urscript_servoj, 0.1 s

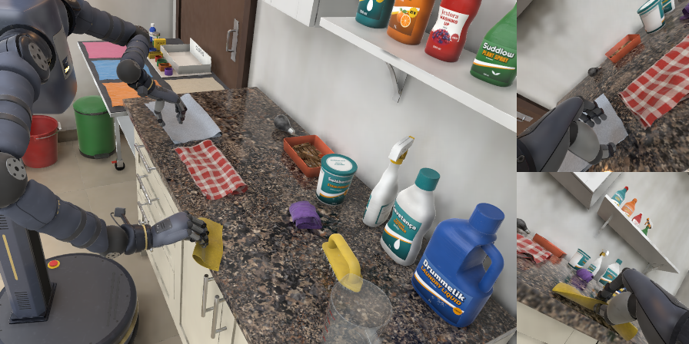R joints 25 80 -83 103 -89 -52 159, 467 -385 761, 74 16 -66, 64 14 75, 0, tips 17 37 125, 22 51 126, 9 50 126, -13 48 122, -28 49 109. L joints 57 42 -92 138 11 -104 101, 404 136 807, 14 3 -99, -97 -21 -14, 44, tips 16 -17 124, 21 -76 126, 4 -76 125, -12 -77 121, -27 -79 109. Torso joints 815. Base. Camera 373 -1168 1509, 22 80 -56, 98 -19 12
servoj([0.4329, 1.3943, -1.4519, 1.7979, -1.5466, -0.9124, 2.7757]) # right
rq_move(255) # right
set_thumb([0.017, 0.037, 0.125]) # right
set_index([0.022, 0.051, 0.126]) # right
set_middle([0.009, 0.050, 0.126]) # right
set_ring([-0.013, 0.048, 0.122]) # right
set_little([-0.028, 0.049, 0.109]) # right
servoj([0.9880, 0.7396, -1.6028, 2.4018, 0.1990, -1.8092, 1.7663]) # left
rq_move(138) # left
set_thumb([0.016, -0.017, 0.124]) # left
set_index([0.021, -0.076, 0.126]) # left
set_middle([0.004, -0.076, 0.125]) # left
set_ring([-0.012, -0.077, 0.121]) # left
set_little([-0.027, -0.079, 0.109]) # left
set_torso([0.815])
set_base([0.000, 0.000, 0.0000])

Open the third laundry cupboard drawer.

servoj([0.4435, 1.4320, -1.4359, 1.8629, -1.4814, -0.8807, 2.7246]) # right
set_thumb([0.020, 0.073, 0.106]) # right
set_index([0.018, 0.030, 0.116]) # right
set_middle([0.005, 0.038, 0.120]) # right
set_ring([-0.012, 0.047, 0.122]) # right
set_thumb([0.015, -0.017, 0.124]) # left
set_base([0.000, 0.000, -0.0001])
